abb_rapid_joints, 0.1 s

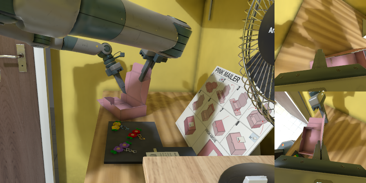R joints 78 10 -73 51 -88 78 -32, 772 21 163, -2 44 -90, 94 -31 -17, 2. L joints 72 24 -82 44 -78 58 -8, 837 187 42, 22 -45 -86, -36 -86 36, 0. Torso joints 752. Base. Camera -41 -614 416, 74 60 -30, 64 -76 5
T_ROB_R: MoveAbsJ [77.8,9.9,-73.1,51.5,-87.5,77.9,-32.0], vmax, fine, tool0;
T_ROB_R: g_MoveTo 1.5;
T_ROB_L: MoveAbsJ [71.5,24.0,-81.6,43.8,-78.1,58.0,-7.9], vmax, fine, tool0;
T_ROB_L: g_MoveTo 0.0;
Set_torso [752.3];
Set_base [0.0,0.0,0.0];

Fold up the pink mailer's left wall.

T_ROB_R: MoveAbsJ [77.4,10.1,-73.0,51.8,-87.5,77.4,-31.9], vmax, fine, tool0;
T_ROB_R: g_MoveTo 0.0;
T_ROB_L: MoveAbsJ [70.4,25.5,-82.0,46.8,-78.3,57.7,-6.7], vmax, fine, tool0;
Set_base [0.0,-0.1,0.0];
